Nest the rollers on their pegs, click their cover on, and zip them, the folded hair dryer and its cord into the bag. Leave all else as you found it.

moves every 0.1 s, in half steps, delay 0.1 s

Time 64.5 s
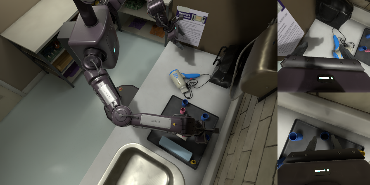C563 R569735290549587496490501400049e461667306 L549693434563577490485500401110e491624511

hold
R494498500
hold
hold
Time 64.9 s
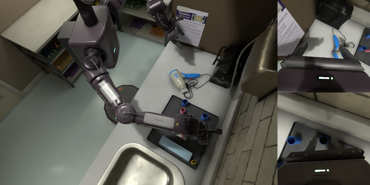C563 R570736289550587495490500400049e462667307 L548692433563577490485500401110e491624511

R495520504
R492538500
R492546500
R494540502
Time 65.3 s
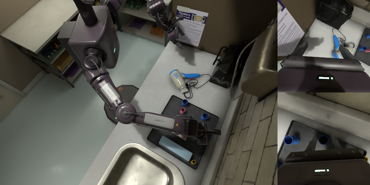C563 R570740289549587495490500400049e462669308 L549693434563577490485500401110e491624511

R495522504
R496504501
hold
R497496503500500500483
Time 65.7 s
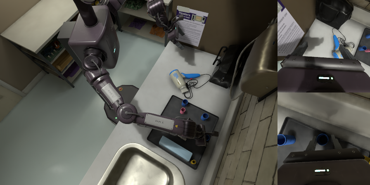C563 R570746289550587495490500400049e463671309 L549693434563577490485500401110e491624511

hold
hold
hold
hold
hold
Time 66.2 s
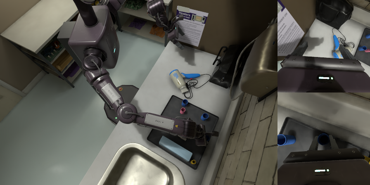C563 R570746289549587495490500400034e463671309 L549693434563577490485500401110e491624511

R497492503
R497462503500500500497
R497430503
R489412504
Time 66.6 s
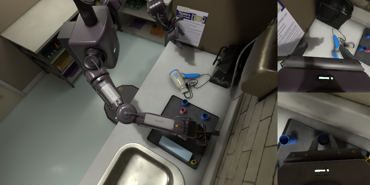C563 R570741289550587495490500400034e463670308 L549693433563577490485500401110e491624511

R475416508500502500500
R444444515500508500500
R414478520500516500500
R400498521500518500500
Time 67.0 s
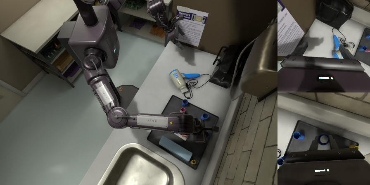C563 R561727291549587493486500401034e455665302 L549693434563577490485500401110e491624511

R402504522500516500500
R421506521500514500500
R445510517500510500500
R468516510
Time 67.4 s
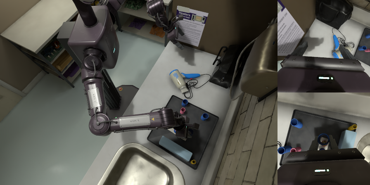C563 R543728295549586487474500403034e436662295 L548692433563577490485500401110e491624511

R483520505
R492514502503500501500
hold
R497496503500500500500
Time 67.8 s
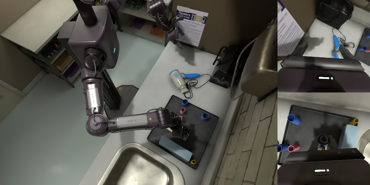C563 R540731295548587487473500404034e432662294 L549693434563577491485500401110e491624511

hold
hold
R499498503
hold
R497502505
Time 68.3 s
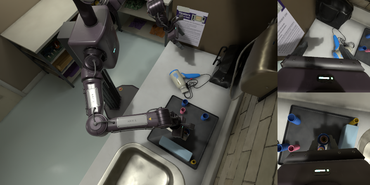C563 R540731296548587487473500404034e433662294 L549693434563577490485500401110e491624511

R497506505
R497518505
R497532503
R499542503
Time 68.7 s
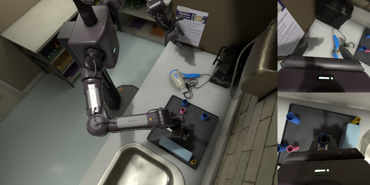C563 R540734296548587487473500404034e433662294 L549693434563577490485500401110e491624511

R499542503
R498536501
R496528501500500500510
R497514503
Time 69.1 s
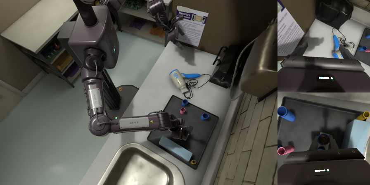C563 R540743296548587487473500404034e434665294 L549693433563577490485500401110e491624511

hold
hold
hold
hold
R498494501
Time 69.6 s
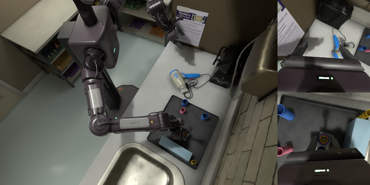C563 R540745296548587487473500404044e434666294 L549693434563577490485500401110e491624511

R498476501
R499458503
R499452503
R502456508499500498504
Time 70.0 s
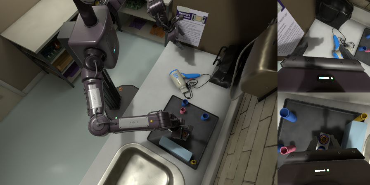C563 R540738296548587487473500404044e433664294 L549693434563577490485500401110e491624511

R531464526500496500500
R563474547500492500500
R582484560498488501500e587516530
R585492566498488501500e592516538
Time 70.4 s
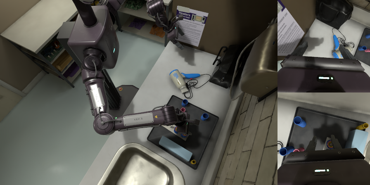C563 R549733303549587489477500403048e440665296 L548692433563577491485500401110e491624511

R585496566500488500500e590518545
R581508565500488500500e588516552
R577514560499488498500
R567518553499490498500
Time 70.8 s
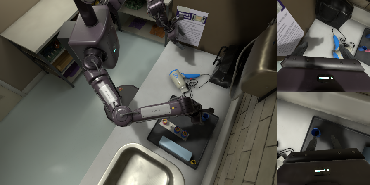C563 R568733317549587494487500401048e458669305 L549693434563577490485500401110e491624511

R539512532
hold
hold
hold
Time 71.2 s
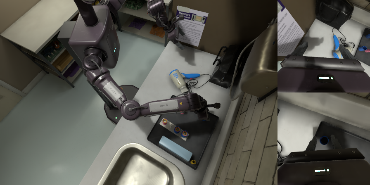C563 R576736322550587495490500400048e467670312 L549693434563577490485500401110e491624511

hold
hold
R497520503
R492540502
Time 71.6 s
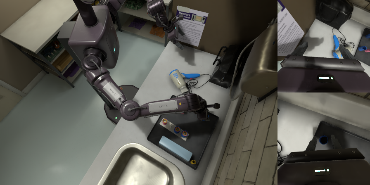C563 R575738322550587495490500401048e467671312 L549693434563577490485500401110e491624511

R492544502
R496538501
R496522501
hold
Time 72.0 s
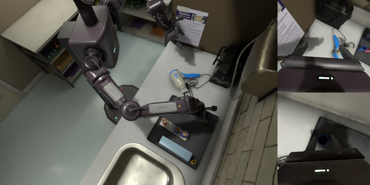C563 R575746322550587495490500401048e466674313 L549693434563577490485500401110e491624511

hold
R499496503500500500483
R499498503
hold
hold
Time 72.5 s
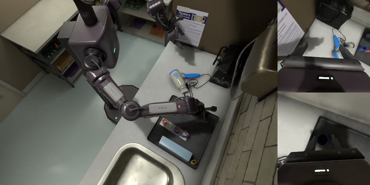C563 R575746322550587495490500401046e467674313 L549693434563577490485500401110e491624511

hold
hold
R497492503
R497462503
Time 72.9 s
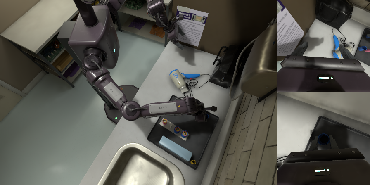C563 R575746322550587495490500401034e467674313 L549693434563577490485500401110e491624511

R496430501
R490414501
R479414500
R447442498
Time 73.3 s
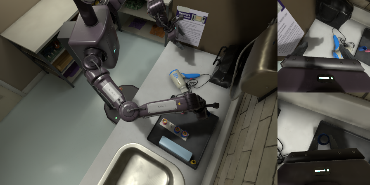C563 R574732322550586495490500401034e466669311 L549693434563577490485500401110e491624511

R417474495
R401494493
R397500492
R397504492
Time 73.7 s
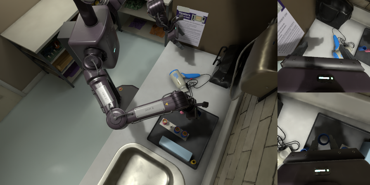C563 R553726320550586495490500401034e448666299 L549692433563577490485500401110e491624511

R400504494
R398504496
R398502494
R398502494
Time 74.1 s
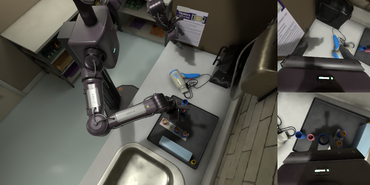C563 R532727318550586495490500401034e428660293 L549693434563577490485500401110e491624511

R402502495
R421504495
R445508498
R470514499
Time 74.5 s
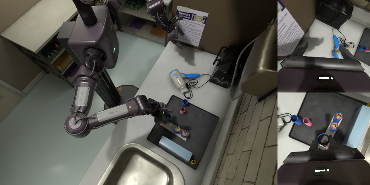C563 R516728317550587495490500401034e415652292 L548692434563577490485500401110e491624511

R485518500
R494512500
hold
hold
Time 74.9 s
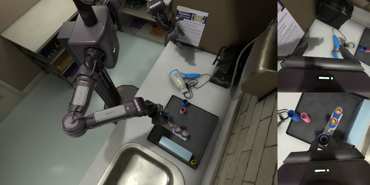C563 R513731316550587495490500401034e411650292 L549693434563577490485500401110e491624511

hold
hold
hold
R495500504
R492506507
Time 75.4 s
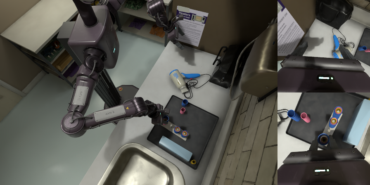C563 R513731316550587495490500401034e411650292 L549692434563577490485500401110e491624511

R491520505
R495534504
R499542503
R498542501
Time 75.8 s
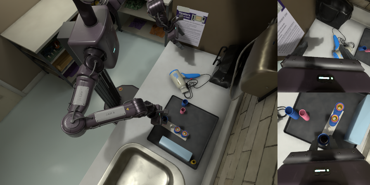C563 R512737317550587495490500400034e412651292 L549692434563577490485500401110e491624511

R498536501
R497528503500500500510
R497514503
hold
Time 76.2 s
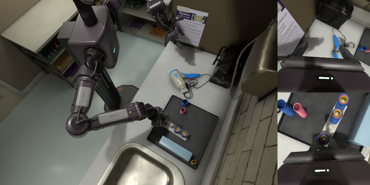C563 R512744317549587495490500400034e414652292 L549693433563577490485500401110e491624511

R498498501
hold
hold
R499494503
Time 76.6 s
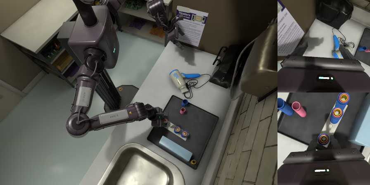C563 R512745317549587495490500401044e414653292 L549693434563577490485500401110e491624511

R499476503
R497458503
R497452503
R503456497499500498490
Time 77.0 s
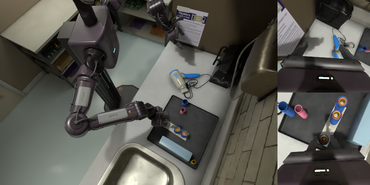C563 R512739317550587495490500401044e412650292 L549693433563577490485500401110e491624511

R520468464500508500500
R541478429500516500500
R552486412500520500500
R554490410500522500500
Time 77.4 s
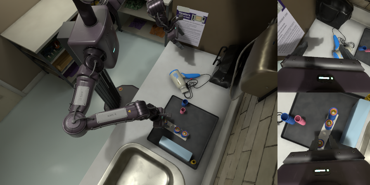C563 R516733309549587492484500401034e413651292 L548692434563577490485500401110e491624511

R551492409500522500500
R551494409498522501500
R552496411498524501500e560528504
R551502409497524499500
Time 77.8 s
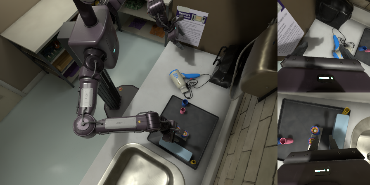C563 R530732286547587484466500406034e426659292 L549693433563577490485500401110e491624511

R553506408497522499500
R551512409498522501500
R550512411497522499500
R543514422497518499500
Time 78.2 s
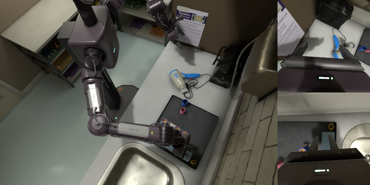C563 R541734267543587477452500412034e437663295 L549693434563577490485500401110e491624511

R524508455497512499500
R507498487
hold
hold
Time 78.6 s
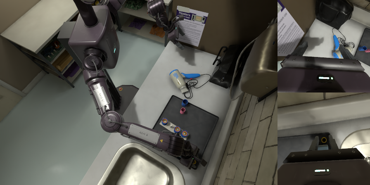C563 R547736256541587472444500417034e447666298 L549693433563577490485500401110e491624511

R497498503500500500500
R499500503
R501510502
R501526502
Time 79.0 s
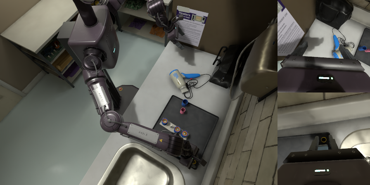C563 R547736256541587472444500417034e447666298 L549692434563577490485500401110e491624511

R499540503
R496542501
R497530503
hold
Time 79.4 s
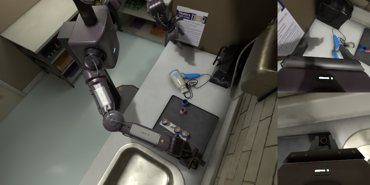C563 R547744256541587472444500417034e448668300 L549693434563577490485500401110e491624511

hold
R497496503500500500482
hold
hold
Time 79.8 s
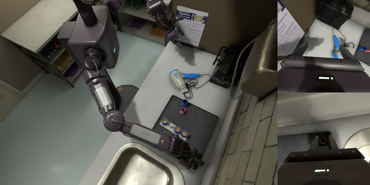C563 R547746256541587472444500417034e449669300 L549693434563577490485500401110e491624511

hold
hold
hold
R497490503
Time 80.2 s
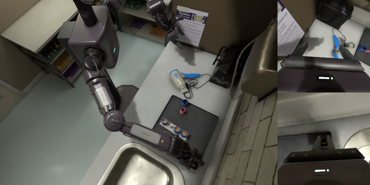C563 R547746256541587472444500417020e449669300 L549693434563577490485500401110e491624511

R497462503
R497432503
R494414508
R489414520
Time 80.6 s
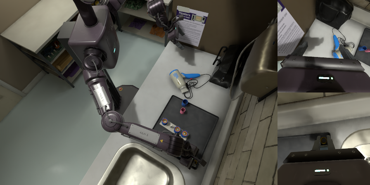C563 R547736256541587472444500417020e447667299 L549693433563577490485500401110e491624511

R476442550
R461474577
R455494590
R453500592
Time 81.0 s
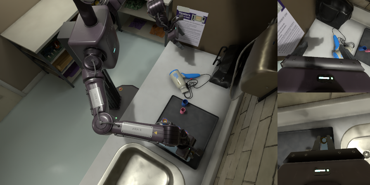C563 R541726268541587472444500417020e439662295 L549693434563577490485500401110e491624511

R454502594
R454504594
R456504593
R456504593
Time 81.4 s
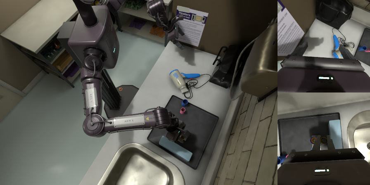C563 R532726288542586472444500417020e430660293 L549693434563577490485500401110e491624511

R457504589
R460504580
R473508555
R484514530
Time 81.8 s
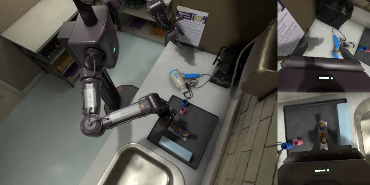C563 R523727306542586472444500417020e428659293 L549693434563577490485500401110e491624511

R492522513
R495522506
R499512503
hold
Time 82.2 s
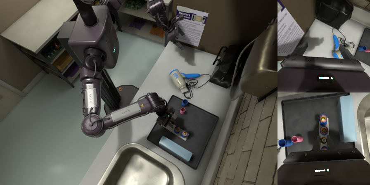C563 R522732308541587472444500417020e428660293 L549693433563577490485500401110e491624511

hold
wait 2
R497500503
R497506505
R497526505
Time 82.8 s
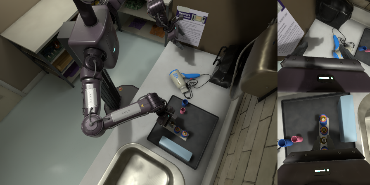C563 R522732308541587472444500417020e428661293 L549693434563577490485500401110e491624511

R497546505
R497550503
R498544501499500498510
R498524501
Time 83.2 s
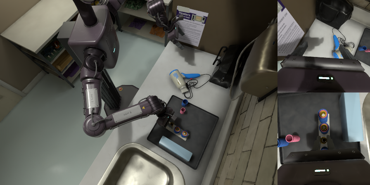C563 R522741309541587472444500417020e429663293 L549693434563577490485500401110e491624511

hold
R497498503
hold
hold
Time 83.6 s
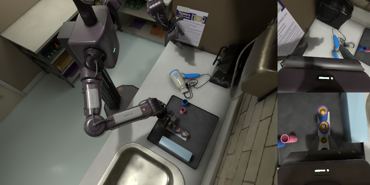C563 R522744309542587472444500417030e429663293 L549693434563577490485500401110e491624511

R498494501
R498476501
R499456503
R499452503
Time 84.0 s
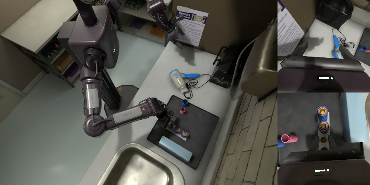C563 R522742309542587472444500417030e428663293 L549693433563577490485500401110e491624511

R502456508500496500511
R525464534500482500500e524500503
R549474562500466500500
R565488580500456500500
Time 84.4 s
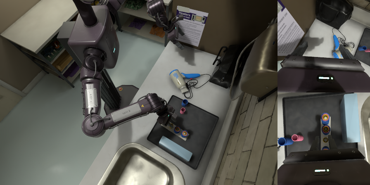C563 R524733311543586475449500414030e429661293 L548692434563577490485500401110e491624511

R569502585500452500500
R563514581500456500500
R551522570500464500500
R528514542500478500500
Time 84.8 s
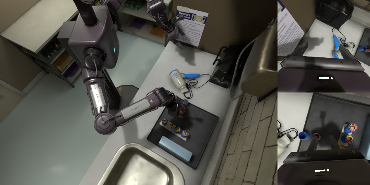C563 R539734329549587490481500402041e441667297 L549693434563577490485500401110e491624511

R507502515499492498500
hold
hold
hold
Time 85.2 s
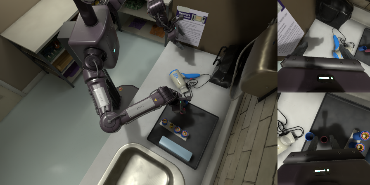C563 R543736334550587495490500400041e444669298 L549693434563577490485500401110e491624511

hold
R498520501
R496542501
R496548501
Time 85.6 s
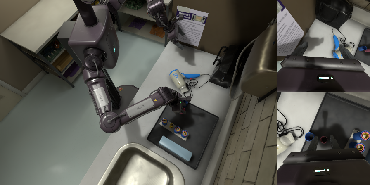C563 R543737334550587495490500400041e444669298 L549693434563577490485500401110e491624511

R497540503
R497522503
hold
hold
